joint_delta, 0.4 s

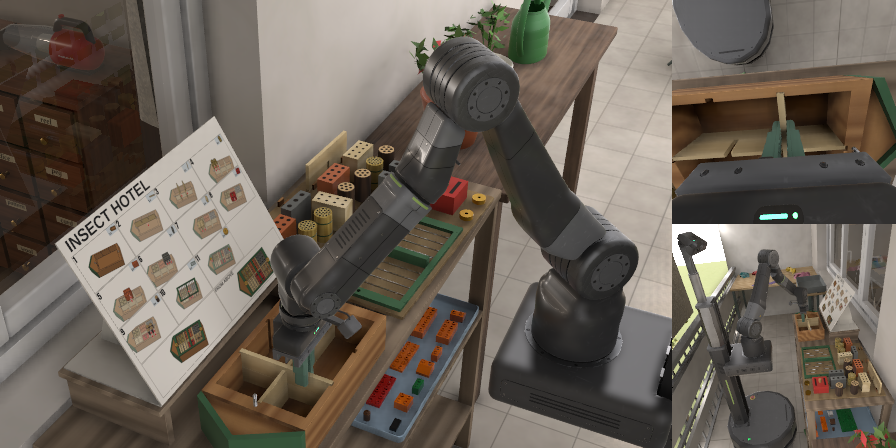R joints -48 42 92 0 46 49, 428 310 915, 0 0 -100, 2 100 0, 7. Torso joints 492. Base. Camera -94 1282 1995, 35 -74 -58, -90 -43 0

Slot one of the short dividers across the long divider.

R500506500500495500510 B500500500
